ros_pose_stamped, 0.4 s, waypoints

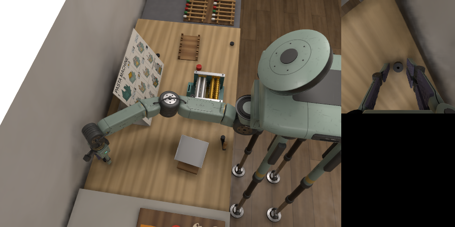R 863 223 26, 0 0 -100, 86 -50 0, 42. Base. Camera 427 766 1387, 10 -52 -85, -99 -16 -2
pose: {position: {x: 0.8634, y: 0.2232, z: 0.0261}, orientation: {x: -0.867, y: -0.499, z: 0.002, w: 0.000}}
gripper: {position: 0.0423}
base: {forward: 0.0000, left: 0.0000, turn_left: 0.000}

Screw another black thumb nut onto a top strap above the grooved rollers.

pose: {position: {x: 0.8634, y: 0.2232, z: 0.0211}, orientation: {x: -0.867, y: -0.499, z: 0.001, w: 0.000}}
base: {forward: -0.0001, left: -0.0002, turn_left: 0.000}
